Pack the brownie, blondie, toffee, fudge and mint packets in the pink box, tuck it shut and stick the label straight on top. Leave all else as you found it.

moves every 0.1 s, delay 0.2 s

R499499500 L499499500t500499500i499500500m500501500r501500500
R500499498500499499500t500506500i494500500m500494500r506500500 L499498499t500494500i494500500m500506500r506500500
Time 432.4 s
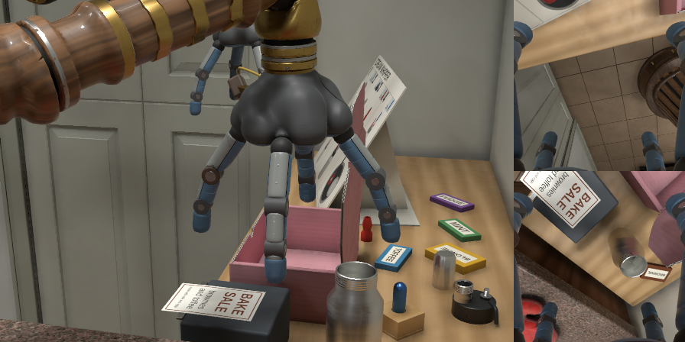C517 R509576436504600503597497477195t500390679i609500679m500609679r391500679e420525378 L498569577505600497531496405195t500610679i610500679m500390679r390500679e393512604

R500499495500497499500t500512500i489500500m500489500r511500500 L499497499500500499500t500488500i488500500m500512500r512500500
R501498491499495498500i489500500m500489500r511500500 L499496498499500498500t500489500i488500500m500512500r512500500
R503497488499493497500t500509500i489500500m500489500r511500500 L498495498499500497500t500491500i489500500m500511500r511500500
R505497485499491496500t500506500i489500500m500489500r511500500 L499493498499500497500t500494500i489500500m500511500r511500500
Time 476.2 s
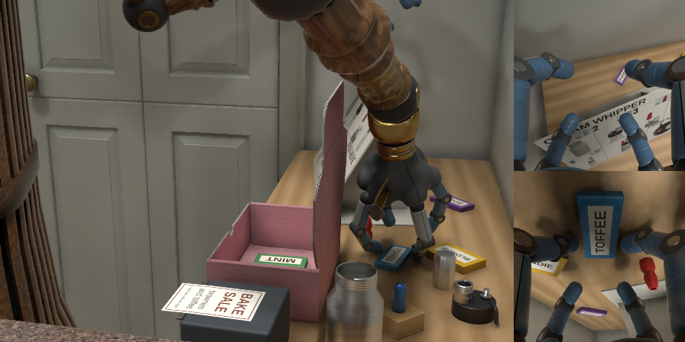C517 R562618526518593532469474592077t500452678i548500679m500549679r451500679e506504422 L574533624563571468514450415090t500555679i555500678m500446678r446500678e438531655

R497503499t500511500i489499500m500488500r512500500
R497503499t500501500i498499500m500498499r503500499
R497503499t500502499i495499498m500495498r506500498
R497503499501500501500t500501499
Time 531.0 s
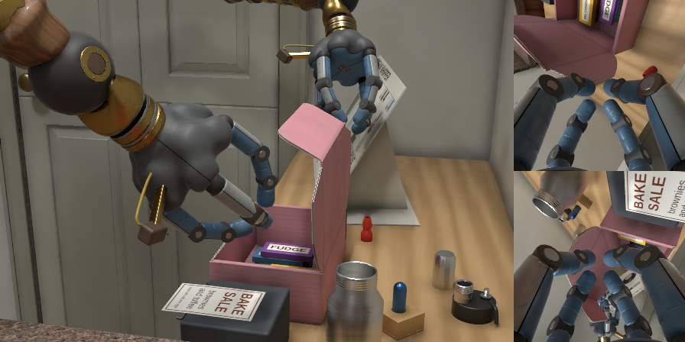C517 R497577448561567543452488587022t500480679i521500679m500521679r480500679e388453392 L540572545501571429432552552021t500521679i520500679m500480679r480500679e456511658

R509505490506499508500e519509511
R511506490506499509500e519515510
R513507490506499510500e519519510
R517508492507499510500e521527511
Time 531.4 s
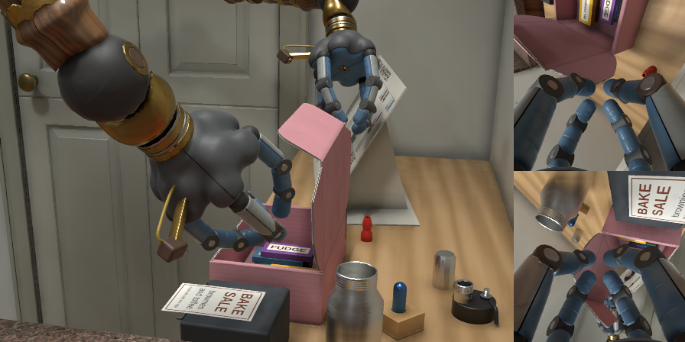C517 R502578443553569549453476585022t500480679i520500679m500521679r480500679e400447400 L540572545501571429432552552021t500521679i520500679m500480679r480500679e456511658

R520507492508499511500e524532514
R517505494507499509500e522530514
R512503496504500506500e517522512
R505501499502500503500e510514508
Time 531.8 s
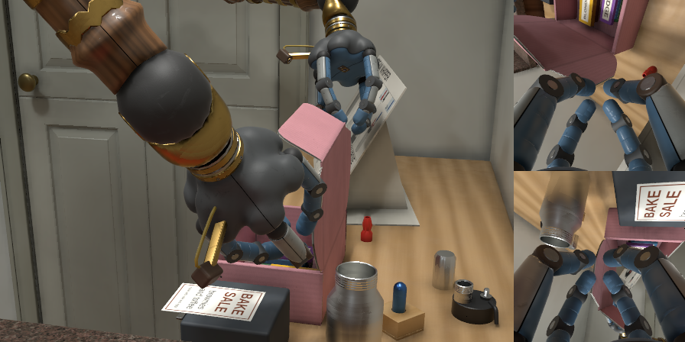C517 R509582439540571558456459580022t500480679i520500679m500521679r479500679e407457404 L540572545501571429432552552021t500521679i520500679m500480679r480500679e456511658

Re505508504
hold
hold
hold
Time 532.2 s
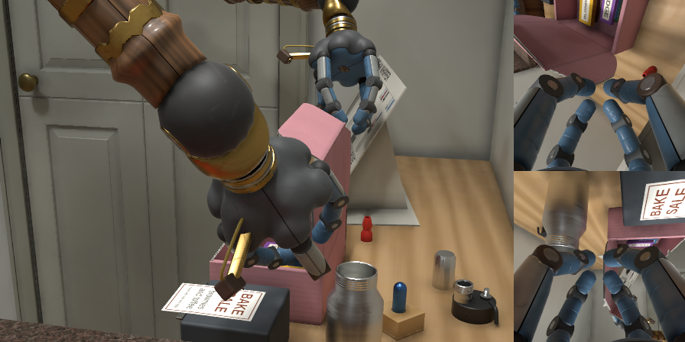C517 R512583438535570562458453578022t500480679i520500679m500521679r479500679e411461407 L540572545501571429432552552021t500521679i520500679m500480679r480500679e456511658

hold
hold
R499499501
hold
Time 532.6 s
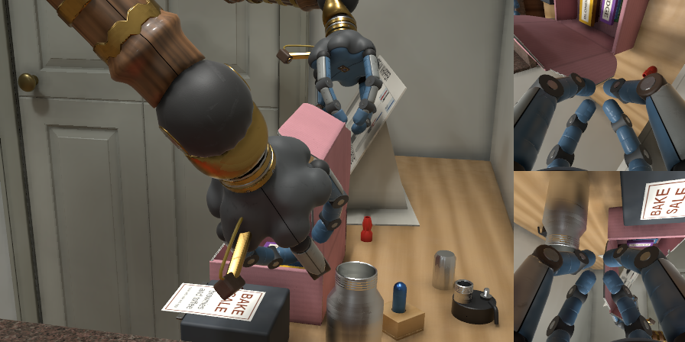C517 R512583438536570562458453578022t500480679i520500679m500521679r479500679e411461406 L540572545501571429432552552021t500521679i520500679m500480679r480500679e456510658

hold
R501500509t500501500i499500500m500499500r501500501e503506503 L498505494500501499500t500499500i499500500m500501500r501500500
R503500518499500500500e502507502 L496511487
R504499524499499499500r501500500e503509502 L495516482500502498500
R504499526499499499500 L495518482500503498500
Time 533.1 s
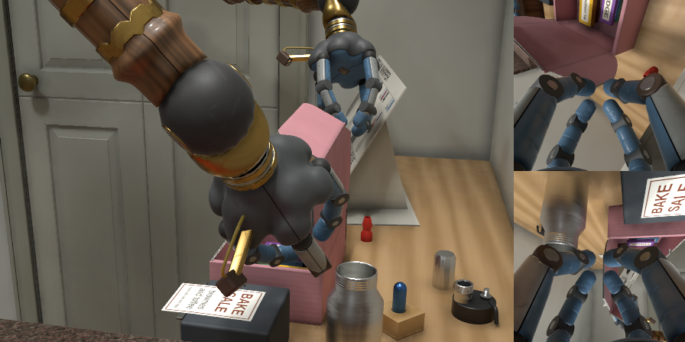C517 R513583441536570561458453578021t500480679i520500679m500521679r480500679e411462406 L540573543500571429433553552021t500520679i520500679m500480679r480500679e456511657

R504498526499499499500 L495517481500502498500
R504498525499501499500 L495515483500500498500
R500499516500506500500 L495510490500495499500e499504494
R497499507501511501500 L495502497500489501500e496499506
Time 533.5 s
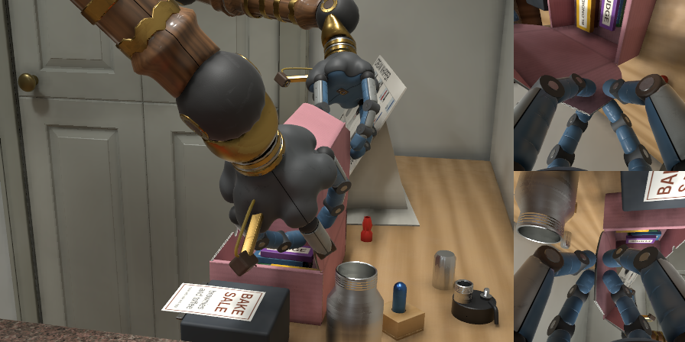C517 R515583451536571561457455578020t500481679i520500679m500520679r481500679e412462408 L538580535500571429436554554020t500520679i520500679m500480679r480500679e458516651

R495498502501515501500 L495498501500484502500e494497513
R495499502501518501500 L494499501500482502500e495497513
R494499503501518501500 L493499501500482501500e495495513
R493500503501518500500t500500499 L492500501500482500500e496495512
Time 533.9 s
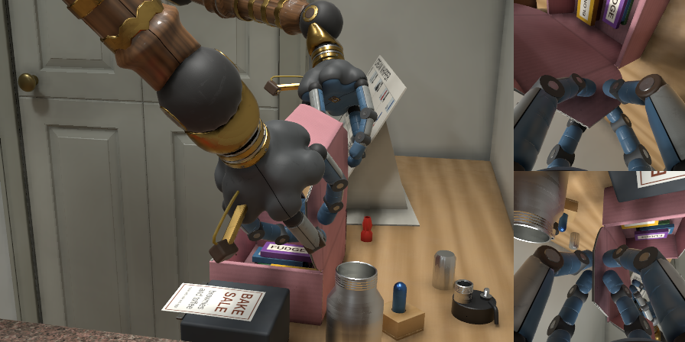C517 R515583455545571554472454584020t500480679i520500679m500520679r481500679e410459406 L537583533511571430426553542020t500520679i520500679m500480679r480499679e456516654

R493500504500518500500 L491500500500482499500e496497510
R492500505500518500500t500501499m498499499 L491499499500482499500r501503499e494504506
R492500505500518499500 L490500499499482500500e491515501
R492500506500518499500m497499499 L489501498499482500500i500497500
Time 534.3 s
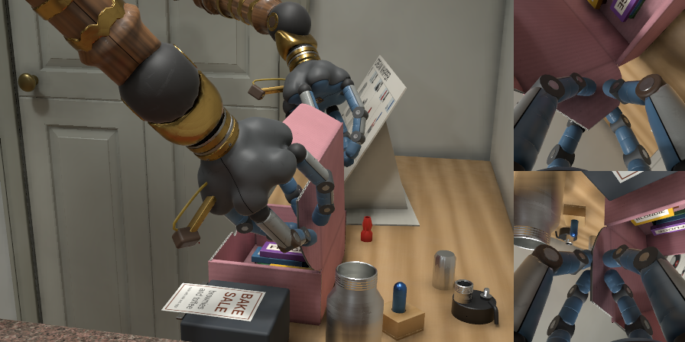C517 R513583456558571540497453588022t500479679i520500679m502520679r481500679e404459401 L534583533530571436418553521019t500520679i520501679m500480679r479498680e453514661

R492501507500518499500t500502499m496498499 L490500497499482500500r502504498
R493501507501518499500m495498499 L491500497499481500500r502505498
R494501508501519499500t500502499 L491501497499481500500i500496500r503505498
R494501509502519499500m495498499 L490501496499481500500e484534481
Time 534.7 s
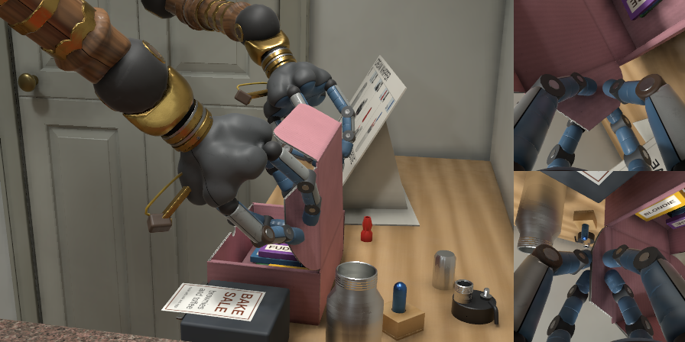C517 R510584458567570523520453586022t500479679i520500679m502521679r481500679e396467395 L531583532546570445415553497019t500520679i520502679m500480679r478498679e447524661

R493501510504517499500m494497499e497532502 L489502495497482501500i499495500r504505499
R493502512506515499500 L488502494494484502500i499495500
R493502515509513497500t500502500 L486503492491487503500i499495500r504506499
R492503518512511495500m496497499 L484504489488489502500
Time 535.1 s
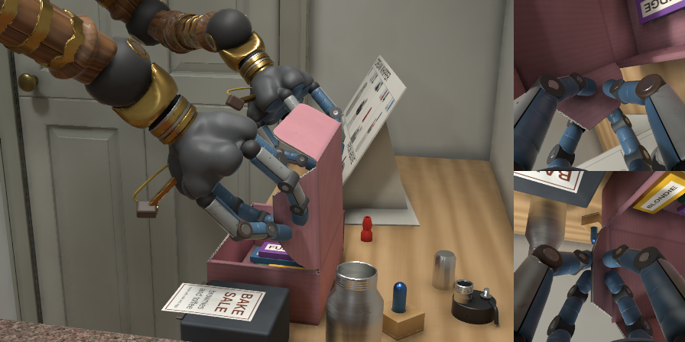C517 R508584461572569508541449575021t500480678i520500679m501521679r481500679e392481394 L527584531558569456419552473019t500520679i520501679m500480679r479499679e439539655

R494502520511511493500 L485503486488488500500
R497501520508512492500t500501500 L487502485490487498500e470533474
R500501517506511493500m500498500 L490502487491489498500i499500500
R501501513505508495500i496500500m502497500r503500500 L494502490493492499500t500497500i497502500m500502500r501500500
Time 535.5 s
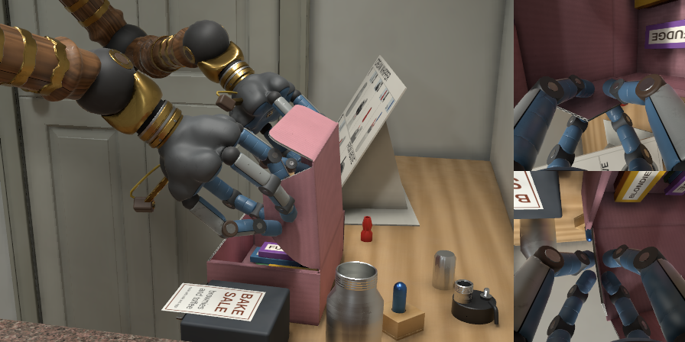C517 R506585468578563504549435558018t500481679i520500679m497519678r481500679e384500394 L522584526565562457425544450019t500520679i520497679m500480679r481502678e426553648

R500501509503504496500i494500500m503496501r505500500 L496502495496495499500t500495500i495503500m500505500r499498500
R499501506501502497500m503496500 L495503498498498498500t500495500i494503500
R498501504499500497500i495500499m502495500r501500499 L495503500500500497500t500495500i494501500m500505500
R497502503498498497500t500503498i496500497m501497497r505500497 L496503500500501497500t500499499i497501498m500504498r503500499
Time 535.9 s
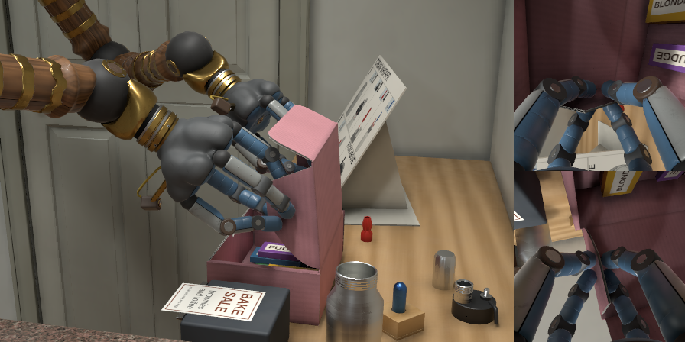C517 R506585472582558499551429549015t500482679i516500680m499516679r482500679e381515399 L520585522571557459432540439014t500516679i517499679m500482679r481500678e417562640

R496504502498498495500t500505497i494500495m500494496r508500495 L496504501499502495500t500497498i494500496m501508495r508500497
R494505502498499493500i495500496m500496496e488516504 L494506502499502494500t500498497m501508494
R491508503498498490500m500495497r508502496e479526506 L491509503497502491500t500496498i494500497m501509495r508500497
R489511504497497487500e469535510 L489512504496503487500m502508497r506501498
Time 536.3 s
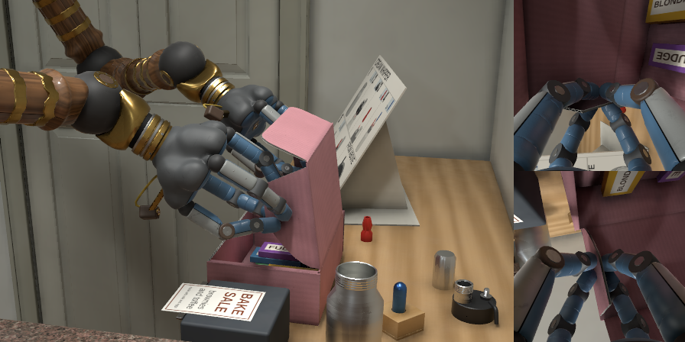C517 R505586472584554499547428551010t500483678i512500678m500513678r483499679e378519400 L519586522573553457433544440011t500514678i513500678m499483680r482500678e413564640

R487514502496495486500t500503499 L488515505497505486500i494500497m502506498r505502498
R488514500494492487500r507504497 L490515506499508487500m502507497r506502497
R491512498493489490500i496498498 L493514507501511489500
R494509497493488494500 L497510507503512491500
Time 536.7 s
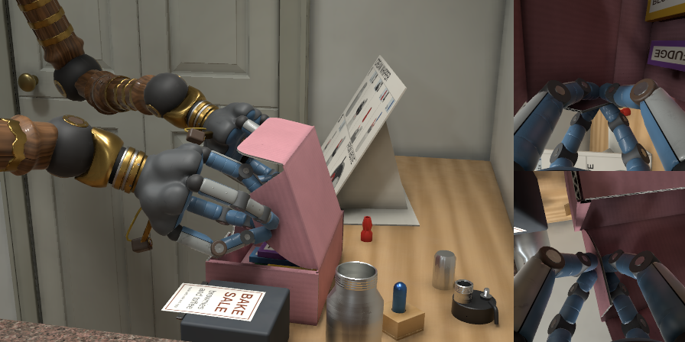C517 R501590472593536501529423557009t500484677i512501677m500513677r485498678e365532403 L515590524580536451440554441008t500513678i512500678m498485678r485498678e399569643

R496506497495490496500t500502499m500496498r505505497 L499507507503510494500
R497504498496492498500m500495498r506505497 L499505505502507497500
Rt500503499i495498498 L499504502501504499500
R499501501
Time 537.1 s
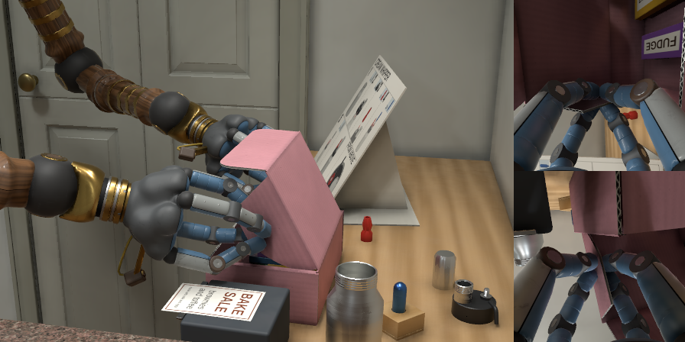C517 R499593471595528511514427567009t500484677i513501677m500513677r485498678e356535403 L514593527576528442440563451008t500513678i512500678m498485678r485498678e398566651

R499501502500499500500
Rm499495497r507505497 L499501500501501500500
R500500502
Rt500502499i496498498m499496498r505504498
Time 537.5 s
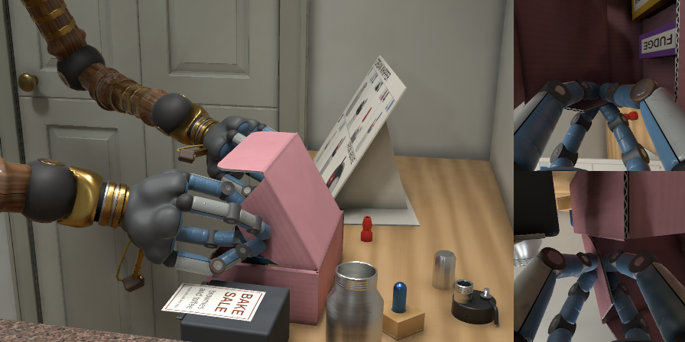C517 R498594471595528514511428569009t500485678i513501678m501513678r485499678e355535402 L514593527575527440439564453008t500513678i512501678m498485678r485498677e399565653

Rt500501499i499499499m500499499r502501499 Lt500496498i495499497m503507496r504503498
Rt500499500i501500500m500501500r499500500
Rt500499500m500501500r498500500
Rt500498500i502500500m500502500r497500500
Rt500497500i503500500m500503500r497501500
Rt500493500i508500500m500507500r493501500
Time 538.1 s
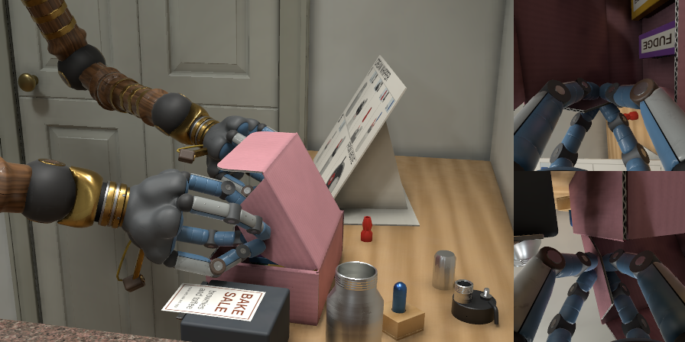C517 R498594471595528514511428569011t500484678i514501678m501514678r484498678e355535402 L514593527575527440439564454008t500513678i512501678m498485678r485498677e399564653

R499499500t500491501i509499501m500508501
Rt500491501m500507501r494501501
Rt500497501r497501501
Rt500501501m499503501 Lm504508496
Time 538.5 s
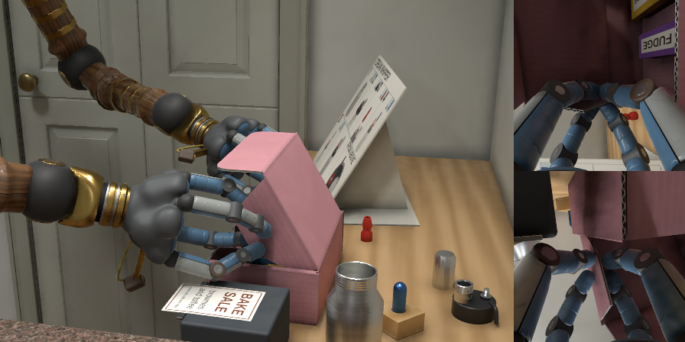C517 R498594471595528514511428569022t500477678i520501678m501519678r478499678e355535402 L514593527575528440439564454008t500513678i512501678m498485678r485498677e399564653

Ri501500500
Rt500502500
Ri501500500
R498499501
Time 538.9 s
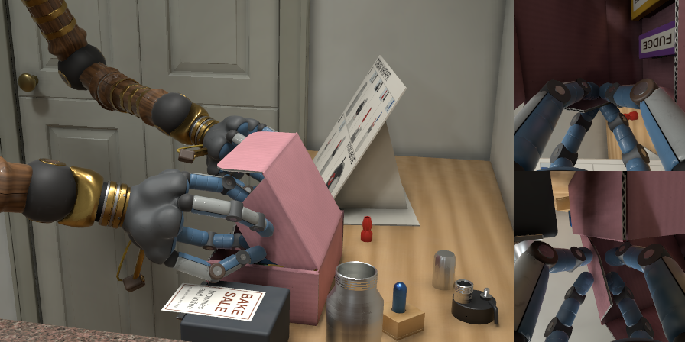C517 R498594471595528514511428569030t500475679i524500679m500524679r476500679e355535402 L514593527575528440439564454008t500513678i512501678m498485678r485498677e399564653

R490499502
R481498503e489499497
R473497504e483498496
R468496506t500497500i503500500m500503500r497500500e479499496 Li495498497m505508496r503504498
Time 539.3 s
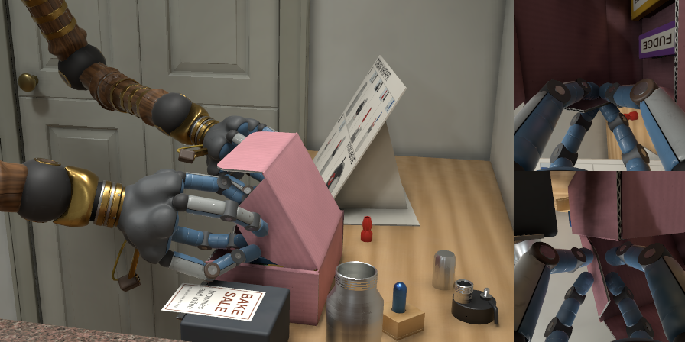C517 R495594471595528514511428569029t500476679i524500679m500524679r476500679e354535402 L514593527575528440439564454008t500513678i512501678m498485678r485498677e399564653

R468492510503501501500t500492500i508500500m500508500r492500500e480498496
R470487514506502502500t500487500i513500500m500513500r487500500e485496495
R470481519509503504500t500483500i517500500m500517500r483500500e488493494
R469477523512503506500t500482500i519500500m500519500r481500500
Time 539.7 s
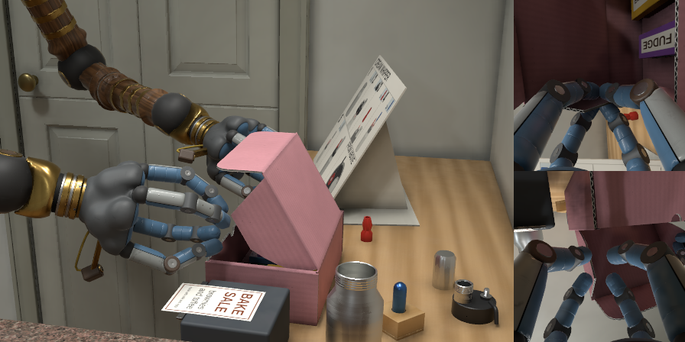C517 R482591475595529514513426566038t500471679i528500679m500528679r472500679e344534400 L514593527575528440439564454008t500513678i512500678m498485678r485499677e399564653

R471473524514504507500t500486500i515500500m500515500r485500500
R475472525515505507500
R484473522515505507500
R493475519516505506500
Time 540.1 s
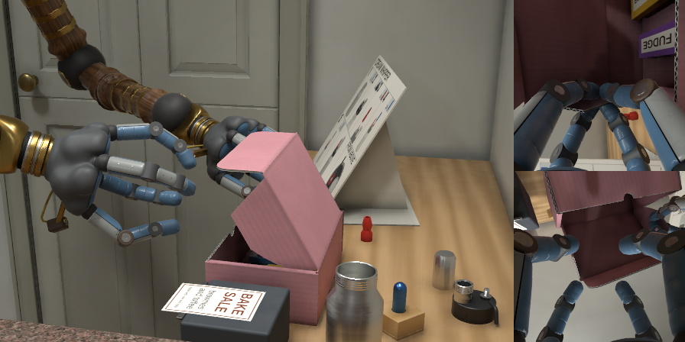C517 R469581484593535514523417550077t500451679i548500679m500548679r452500679e339530397 L514594527575528440439564454008t500513678i513500678m498485678r485499677e399564653

R502477517516505506500
R508479514516506506500
R512480512515506506500
R515481510515506506500e521505505 Lt500495497r502504499
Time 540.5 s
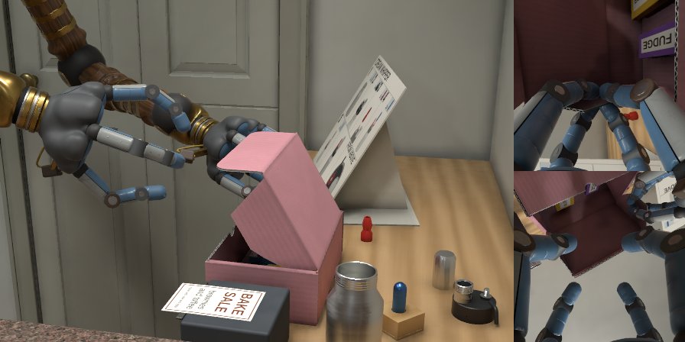C517 R467571492590540516535410527082t500449679i550500679m500550679r450500679e340532398 L514594527575528440439564454008t500513678i513500678m498485678r485499677e399564653

R516483509515507507500e523506507
R517485508514507508500
R517486508513508508500
R517487507512509508500
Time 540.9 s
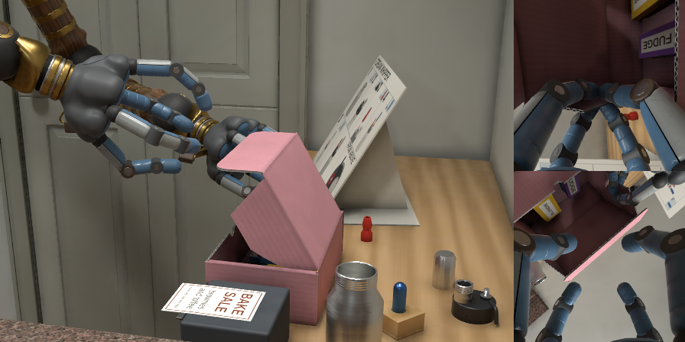C517 R474564496587546517547412501082t500449679i550500679m500550679r450500679e348535401 L514594527575528440439564454008t500513678i513500678m498485678r485499677e399564653

R516488507511509508500
R516489506511510509500
R516491505511510510500
R516492505510510510500
